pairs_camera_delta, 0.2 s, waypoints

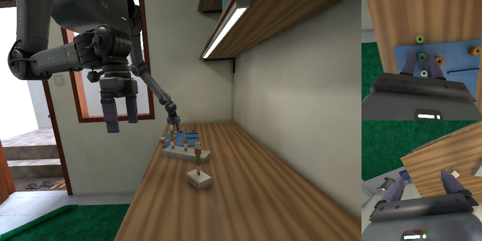R -158 7 459, 6 98 21, 19 -22 96, 94. L -42 75 1352, 16 82 54, 96 1 -29, 33. Base. Camera 394, -6 -98 -21

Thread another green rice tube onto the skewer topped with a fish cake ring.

R: position x=+0 y=+0 z=+0 | L: position x=+0 y=+6 z=+1
